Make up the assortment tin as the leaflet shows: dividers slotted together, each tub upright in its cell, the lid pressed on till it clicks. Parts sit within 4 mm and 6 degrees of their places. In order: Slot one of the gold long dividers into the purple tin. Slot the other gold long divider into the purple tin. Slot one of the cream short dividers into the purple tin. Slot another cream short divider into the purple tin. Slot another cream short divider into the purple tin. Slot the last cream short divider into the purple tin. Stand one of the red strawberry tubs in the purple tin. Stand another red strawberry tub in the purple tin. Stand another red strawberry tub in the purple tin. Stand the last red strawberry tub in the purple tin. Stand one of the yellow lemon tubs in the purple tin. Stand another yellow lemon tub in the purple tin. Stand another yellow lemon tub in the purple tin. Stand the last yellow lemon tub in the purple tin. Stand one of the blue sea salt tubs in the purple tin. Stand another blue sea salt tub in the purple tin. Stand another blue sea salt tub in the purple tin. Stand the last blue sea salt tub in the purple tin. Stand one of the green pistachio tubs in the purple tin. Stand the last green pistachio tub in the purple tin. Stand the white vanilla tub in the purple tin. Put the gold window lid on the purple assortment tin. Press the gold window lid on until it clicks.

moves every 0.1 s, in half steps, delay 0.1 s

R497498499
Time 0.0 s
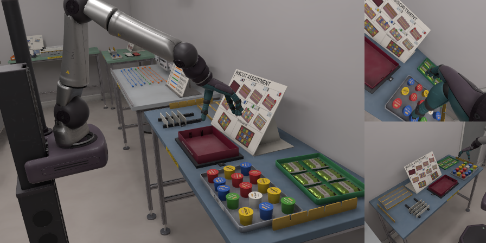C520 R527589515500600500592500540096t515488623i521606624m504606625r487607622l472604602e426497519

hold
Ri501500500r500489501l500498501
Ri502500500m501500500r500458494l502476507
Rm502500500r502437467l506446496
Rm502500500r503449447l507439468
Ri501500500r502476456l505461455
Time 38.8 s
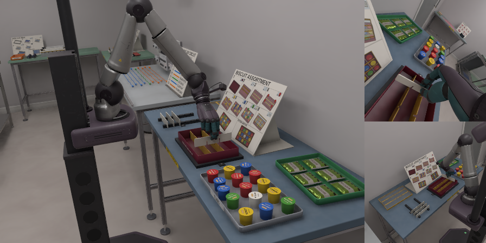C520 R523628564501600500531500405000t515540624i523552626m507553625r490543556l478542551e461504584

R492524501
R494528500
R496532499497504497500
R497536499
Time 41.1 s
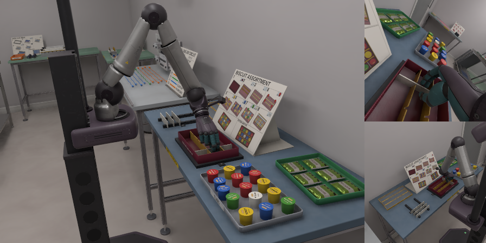C520 R523641564505600494526493404017t514531624i524563626m507563625r490541560l478540554e474512589

R497470503500498500500r500500502l500500502
R493448517500492500500r500500502
R483432537500484500500
R472440573501470502500r500500502l501500501
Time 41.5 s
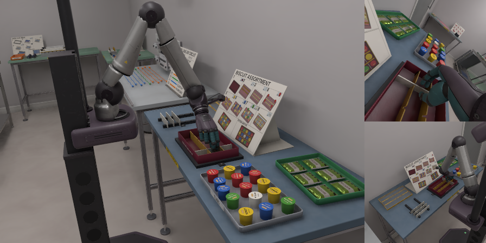C520 R522636565505600495528493404016t515531624i524562626m507563625r490541564l478539558e467507588

R459458604501456502500r500499501
R450478628501446502500r500499501
R446490640499440503500l500500501
R442496644499438504500
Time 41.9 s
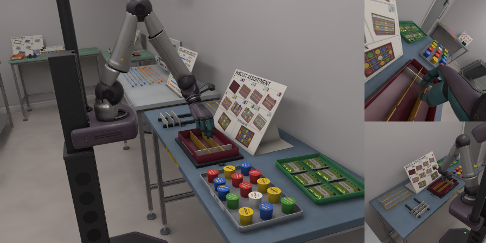C520 R516630581506600496549493413016t515531624i524562626m507563625r490540566l479539559e457502592

R441500646499438504500
R441500646501438504500
R441500646501438504500
R441500646501438504500
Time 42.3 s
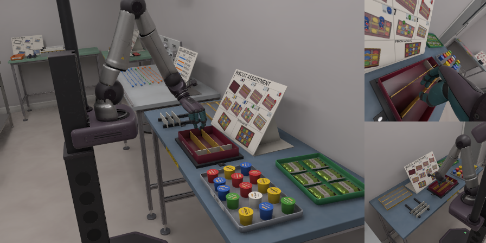C520 R507630605505600497576494435016t515531624i524562626m507563625r490540566l479539560e452501597

R441500646501436504500
R441500646501436504500
R443498645501438504500
R444498647501438504500
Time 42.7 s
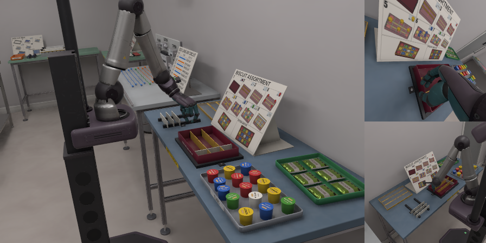C520 R498630628504600498593496465016t515531624i524562626m507563625r490540566l479539560e451501601

R444498647501438504500
R443500645501438504500
R442500644501438504500
R444504637501440504500
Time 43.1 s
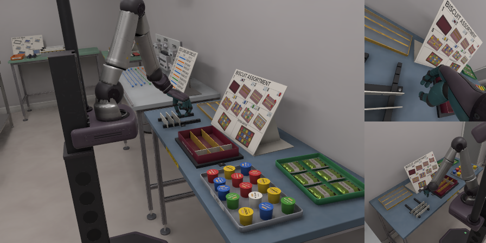C520 R489630652502600499600498498016t515531624i524562626m507563625r490540566l479539560e452503607

R449506627501446504500
R460510600501458504500
R472512568503470501500
R485512537
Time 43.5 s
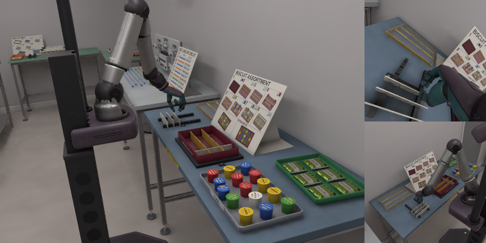C520 R482631671500600499597500526016t515531624i524562626m507563625r490540566l479539560e456506614

R492512515
hold
hold
hold
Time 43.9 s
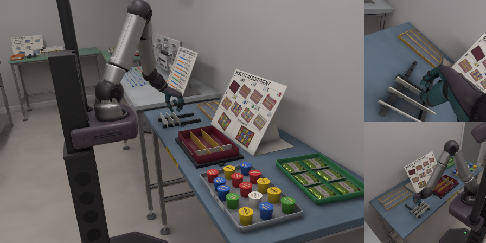C520 R481633675500600500595500531016t515531624i524562626m507563625r490540566l479539560e457507615

hold
hold
hold
R498498494
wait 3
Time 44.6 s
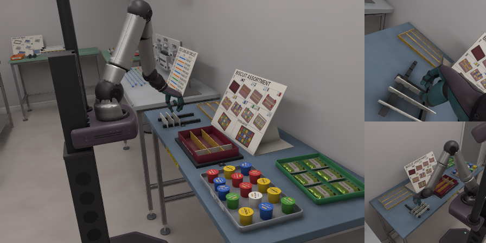C520 R480633674500600500595499531016t515531624i524562626m507563625r490540566l479539560e457507615

hold
R499508498
R499518496
R499530496498498501500
R499538496
R499536498
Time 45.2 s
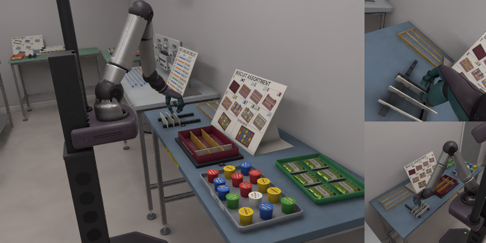C520 R481635674500600500595500531016t515531624i524562626m507563625r490540566l479539560e458508617

R499528498
R499516498
hold
hold
